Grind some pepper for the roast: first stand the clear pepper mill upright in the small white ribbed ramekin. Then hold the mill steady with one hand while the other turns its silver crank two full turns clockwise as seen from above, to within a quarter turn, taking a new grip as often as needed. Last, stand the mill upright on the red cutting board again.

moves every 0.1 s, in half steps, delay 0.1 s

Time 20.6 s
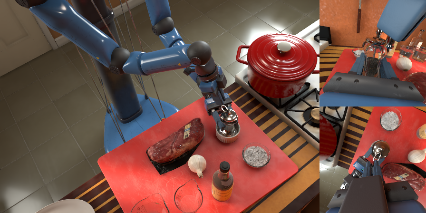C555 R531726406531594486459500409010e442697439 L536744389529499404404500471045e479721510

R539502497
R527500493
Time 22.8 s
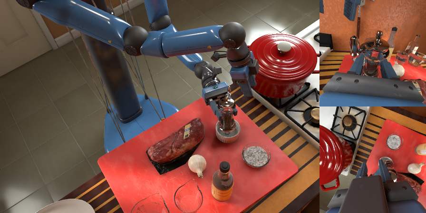C555 R553709403531594486459500409036e460671435 L533730394529500404404500471048e474722518

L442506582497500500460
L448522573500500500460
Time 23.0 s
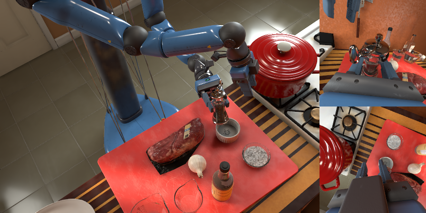C555 R553708403531594486459500409036e460671435 L527730404529500404404500471050e468722527

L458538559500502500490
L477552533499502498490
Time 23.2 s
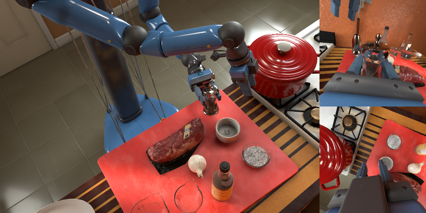C555 R553708403531594486459500409036e460671435 L521732412529500404404500471052e462720536

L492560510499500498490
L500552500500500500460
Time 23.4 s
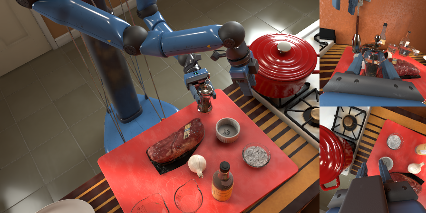C555 R553708403531594486459500409036e460671435 L518738416528500404404500472054e460720539

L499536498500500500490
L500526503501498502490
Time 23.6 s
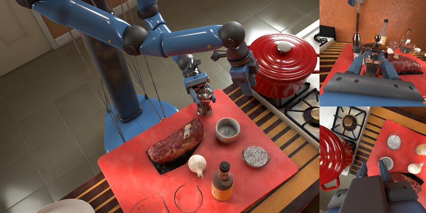C555 R553708403531594486459500409036e460671435 L518743416528499404404500472053e461720538

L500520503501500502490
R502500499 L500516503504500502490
